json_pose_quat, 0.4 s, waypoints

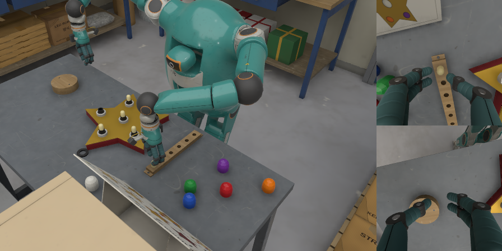R 319 -428 143, 0 1 -100, 15 99 1, 30, tips 0 -24 145, 12 23 146, -12 23 147. L 493 177 71, -1 0 -100, -26 -97 0, 27, tips 0 22 145, 12 -22 147, -12 -21 146. Base. Camera 1048 808 948, -57 -49 -66, -66 75 1
{"right": {"position": [0.319, -0.428, 0.143], "rotation": [0.002, 0.075, 0.997, 0.003], "gripper": 0.030, "thumb": [0.000, -0.024, 0.145], "index": [0.012, 0.023, 0.146], "middle": [-0.012, 0.023, 0.147]}, "left": {"position": [0.493, 0.177, 0.071], "rotation": [0.001, -0.992, 0.129, 0.005], "gripper": 0.027, "thumb": [0.000, 0.022, 0.145], "index": [0.012, -0.022, 0.147], "middle": [-0.012, -0.021, 0.146]}, "base": [0.000, 0.000, 0.000]}

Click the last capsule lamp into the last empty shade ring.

{"right": {"index": [0.012, 0.024, 0.147]}, "left": {"position": [0.492, 0.174, 0.059], "gripper": 0.026, "thumb": [0.000, 0.021, 0.145], "index": [0.012, -0.019, 0.146], "middle": [-0.012, -0.020, 0.146]}}
